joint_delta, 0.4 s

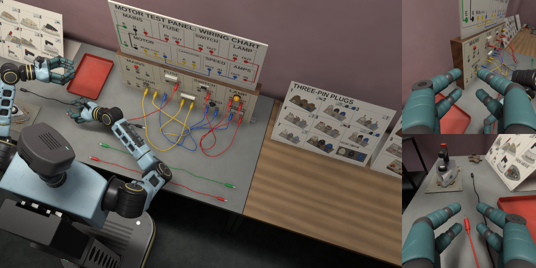R joints 34 8 -58 91 67 -45 53, 416 207 82, 7 91 -41, 100 -8 -1, 22, tips 19 -19 131, 19 19 131, -19 20 131, -19 -19 131. L joints 12 34 14 120 88 -75 58, 499 208 270, 55 -78 -29, -82 -58 0, 22, tips 19 19 131, 19 -19 131, -19 -19 131, -19 19 131. Torso joints 663. Base. Camera -169 -526 1682, 38 10 -92, 32 -95 2

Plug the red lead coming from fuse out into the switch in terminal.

R507440479399524520429499t500500500i500500500m500500500r500500500 L500500499500500500500501t500500500i500500500m500500500r500501500 B500500500
